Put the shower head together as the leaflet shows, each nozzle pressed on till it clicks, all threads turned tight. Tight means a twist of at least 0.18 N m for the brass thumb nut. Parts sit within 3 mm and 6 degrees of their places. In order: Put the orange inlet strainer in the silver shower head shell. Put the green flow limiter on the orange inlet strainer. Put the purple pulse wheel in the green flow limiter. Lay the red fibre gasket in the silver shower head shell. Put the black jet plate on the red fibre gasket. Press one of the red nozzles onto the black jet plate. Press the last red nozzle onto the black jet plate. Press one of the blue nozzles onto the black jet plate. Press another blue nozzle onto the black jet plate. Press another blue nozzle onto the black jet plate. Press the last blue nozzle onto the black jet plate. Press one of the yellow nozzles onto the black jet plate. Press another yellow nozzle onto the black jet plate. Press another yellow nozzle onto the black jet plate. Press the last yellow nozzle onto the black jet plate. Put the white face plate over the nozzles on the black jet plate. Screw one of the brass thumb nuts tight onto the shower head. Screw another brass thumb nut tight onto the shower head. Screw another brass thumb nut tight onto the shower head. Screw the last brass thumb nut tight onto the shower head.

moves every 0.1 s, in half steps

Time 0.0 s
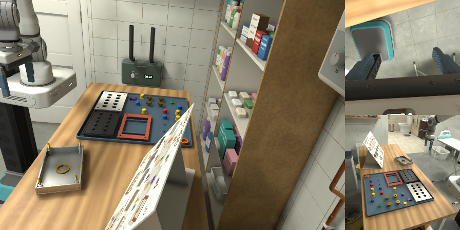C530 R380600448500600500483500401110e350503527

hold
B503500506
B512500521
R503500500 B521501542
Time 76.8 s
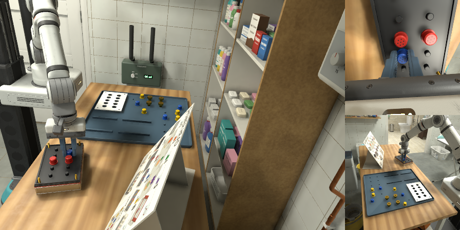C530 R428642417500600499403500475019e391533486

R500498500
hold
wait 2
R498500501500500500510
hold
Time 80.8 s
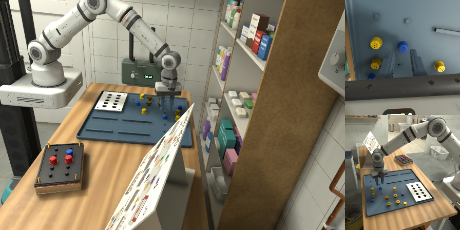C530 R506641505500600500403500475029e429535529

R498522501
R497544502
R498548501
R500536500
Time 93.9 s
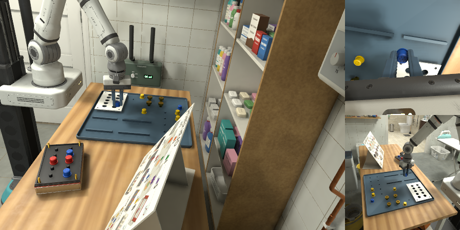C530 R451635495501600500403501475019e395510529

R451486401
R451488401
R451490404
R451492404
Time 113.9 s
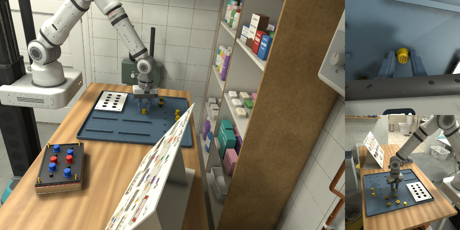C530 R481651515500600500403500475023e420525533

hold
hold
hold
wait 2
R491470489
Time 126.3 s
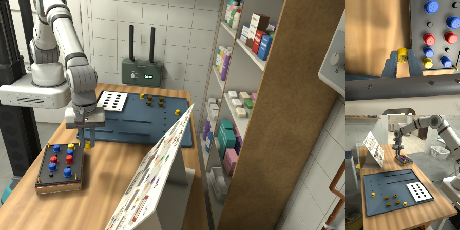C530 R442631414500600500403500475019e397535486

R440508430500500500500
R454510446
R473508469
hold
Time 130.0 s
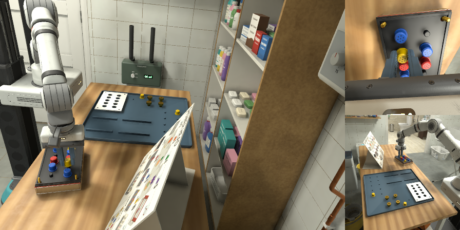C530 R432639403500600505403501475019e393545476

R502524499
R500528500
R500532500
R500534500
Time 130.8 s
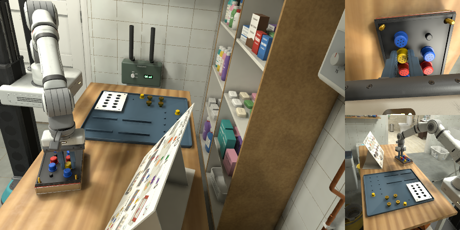C530 R432642403500600504403501475019e394546476

R498502501
hold
hold
R500502500500500500510
hold
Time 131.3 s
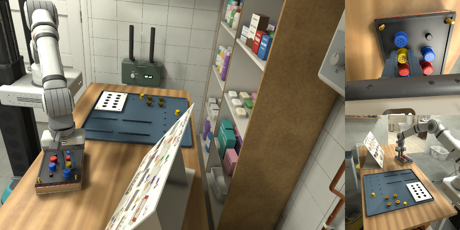C530 R432642403500600504403501475019e394546476

hold
hold
hold
hold
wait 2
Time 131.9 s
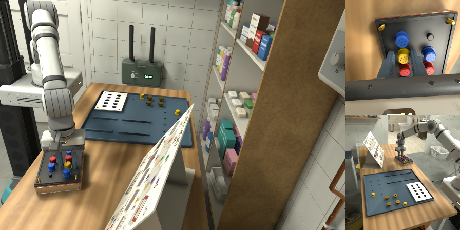C530 R432643403500600504403501475029e394546476

R498464505
R501434513
R515432544
R535456574
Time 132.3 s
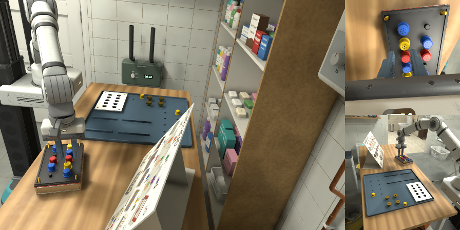C530 R433633407500600504403501475029e393539481

R551474591
R558484596
R562494594500500500500
R563498593
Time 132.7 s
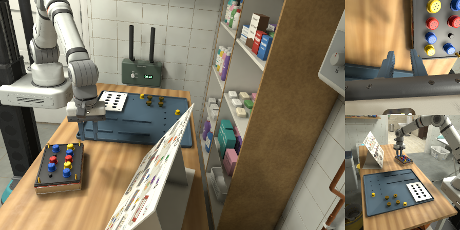C530 R445629426500600503403501475029e397530493

R562500591
R564500590500500500500
R566502589
R567504591
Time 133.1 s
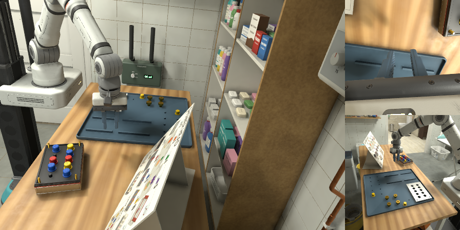C530 R459629446500600503403500475029e402526502

R566506589499500498500
R566506589
R568506588
R568508588500500500500
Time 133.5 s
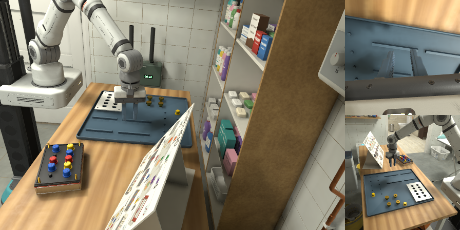C530 R473630465500600502403501475029e409524511

R568510588
R568510588
R569510587500500500500
R569512587
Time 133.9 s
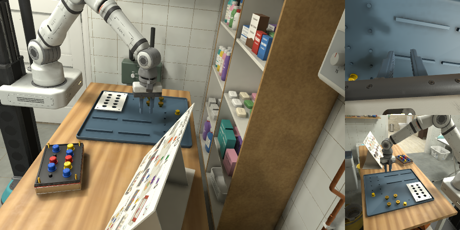C530 R487633483500600502403500475029e416527519

R570512584499500498500
R570514584499500498500
R572514583
R572516583
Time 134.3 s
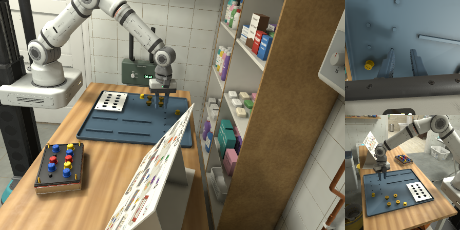C530 R502635501500600501403500475029e425532527

R573516581499500498500
R572518575
R565518560
R553518541500500500500
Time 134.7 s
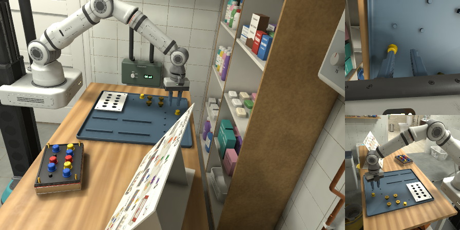C530 R517639517500600500403500475029e435540534

R531512522
R511504508
hold
hold
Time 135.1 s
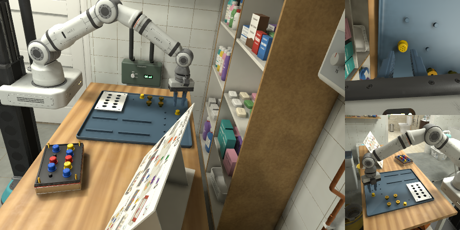C530 R521641520500600500403500475029e438544535

R499524498
R499544498
R497548499
R500534500
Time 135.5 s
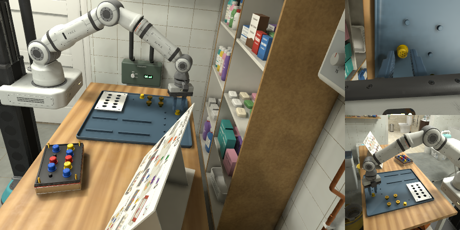C530 R521648519500600500403500475029e439547535

R498522501
R500514500
R500506500
hold
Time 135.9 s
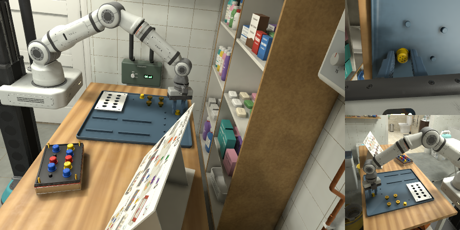C530 R521651519500600500403500475029e440548535

hold
R500500500500500500481
hold
hold
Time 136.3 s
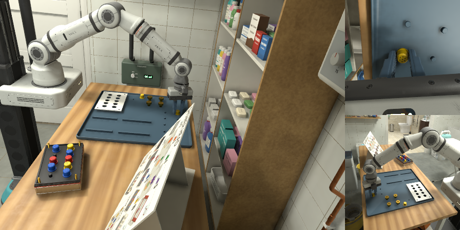C530 R521651519500600500403500475020e440549535

hold
hold
hold
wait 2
R497464499
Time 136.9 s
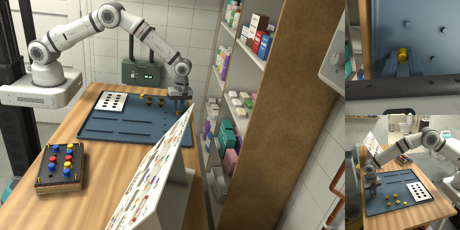C530 R521651519500600500403500475019e440549535

R493434495
R469432469
R442456441
R425472423
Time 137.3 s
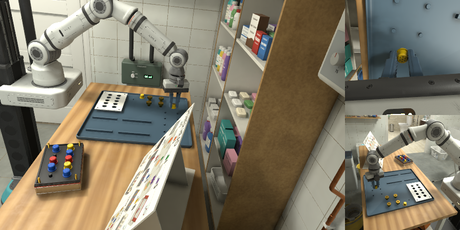C530 R513639511501600500403501475019e434539532

R419478421
R422484422
R422486422
R422488422
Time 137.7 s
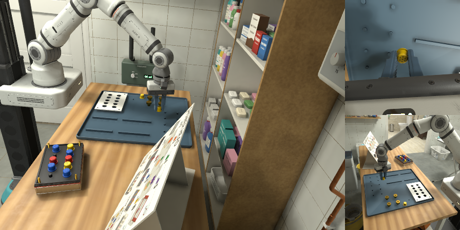C530 R496636495501600500403501475019e423530525

R422488422
R421490420
R421492420
R421492420
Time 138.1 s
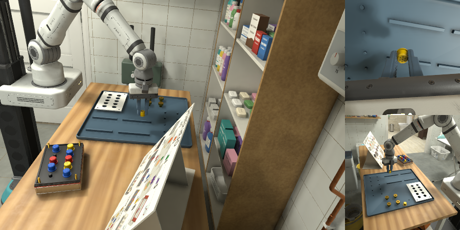C530 R480634478501600500403501475019e413525518

R422492422
R422492422
R422494422
R421494420
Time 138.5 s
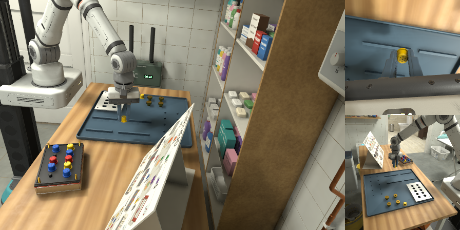C530 R463632461501600500403501475019e405522511

R421494420
R421496420
R422496422
R422496422
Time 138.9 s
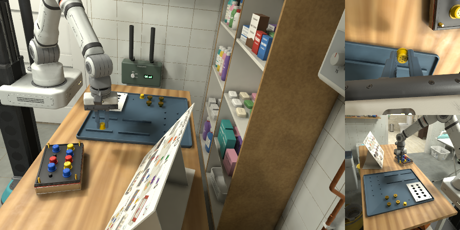C530 R447631444501600500403501475019e397521504

R421498420
R421500420
R422500422
R423500424
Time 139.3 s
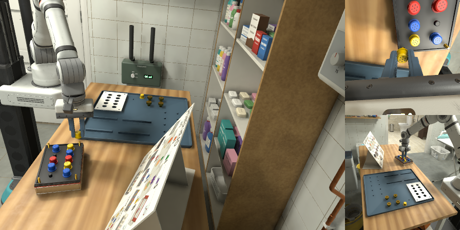C530 R430631428501600500403501475019e390523496

R427502426
R436508435
R451510449
R473508472
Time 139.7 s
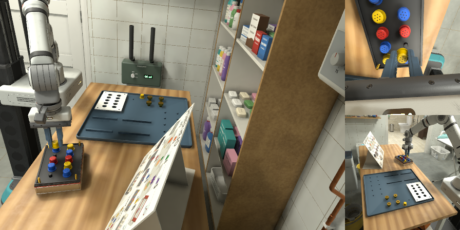C530 R418633415500600500403500475019e384527489

hold
hold
hold
R498512501
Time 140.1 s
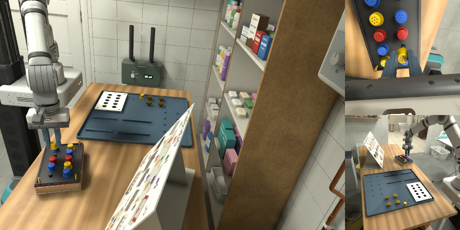C530 R417633415500600500403500475019e384527488

R496526500
R496530500
R498526501
R501520502
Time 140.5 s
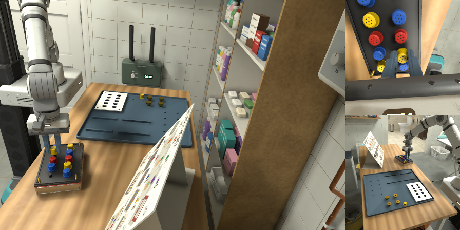C530 R417639415500600500403500475019e385529486

R500520500
R500522500
R500528500
R501532502
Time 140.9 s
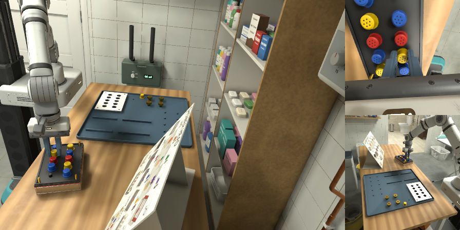C530 R417641415501600499403500475019e385531485

R501534502
hold
hold
R501512502
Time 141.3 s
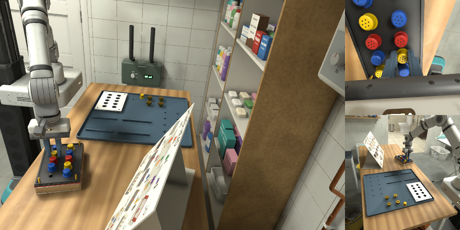C530 R417642415500600499403500475019e386531484

R501502502
R501500502
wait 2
R500500500502500499510
hold
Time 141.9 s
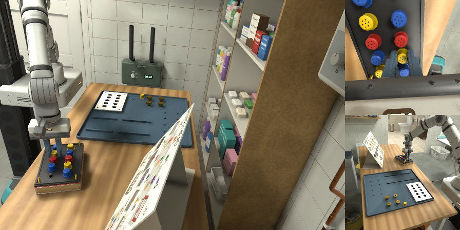C530 R417642415500600500403500475019e385531485

hold
hold
hold
R498498501
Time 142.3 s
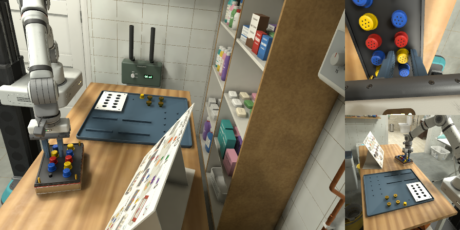C530 R417643415501600500403501475029e385531484

hold
hold
hold
R499466507
R497434520
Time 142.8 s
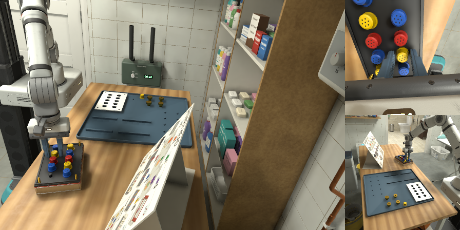C530 R417640415501600500403501475029e385530486

R504426553
R515444583500502500500
R527464602
R533476608501502502500
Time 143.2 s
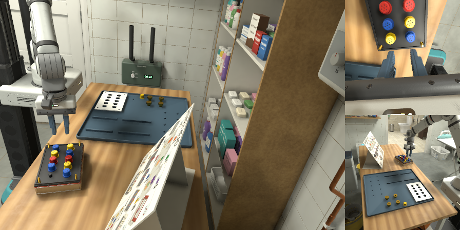C530 R420628431501600500403501476029e383518499

R536486608
R537492607500502500500
R539496607
R540500608502502499500
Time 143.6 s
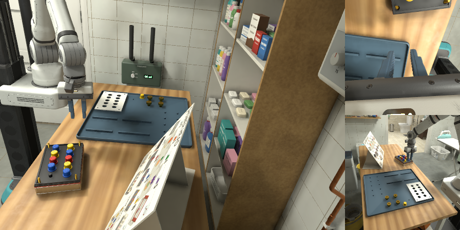C530 R427626453500600499403500477029e383511513

R540504608
R542504607502502499500
R543506606
R543508606500502500500
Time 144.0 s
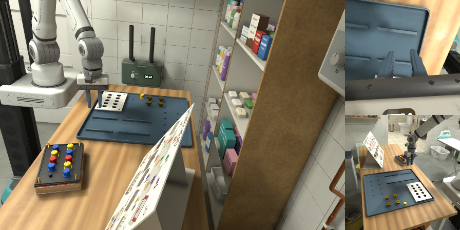C530 R436627476500600499402500479029e384507524

R543508606
R543510606502502499500
R544512604502502499500
R546512603
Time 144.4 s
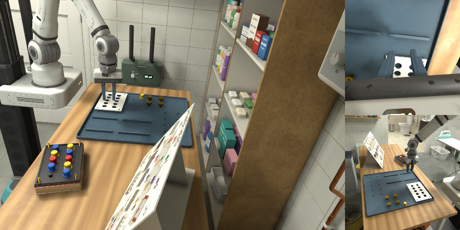C530 R445629499500600499402500480029e387506533

R547512604502502499500
R547516604
R547518604502502499500
R550518602
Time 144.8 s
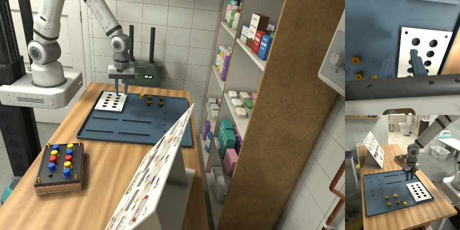C530 R455632521500600499402500481029e392507540

R550518602500502500500
R552520601
R553522599502502499500
R555522593
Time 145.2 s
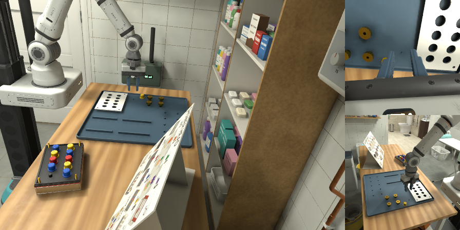C530 R465636542500600499401500483029e401510548

R552524576502502499500
R545524555
R527514528
R510504510
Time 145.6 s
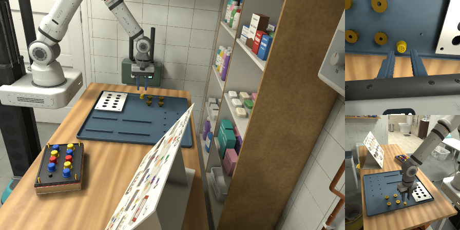C530 R474641554500600499401500484029e409515553

hold
hold
R501524497
R501544497
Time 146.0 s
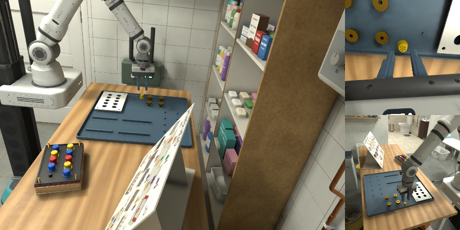C530 R474642554501600500401501484029e410515553

R501548497
R500536500
R498522501
R500514500
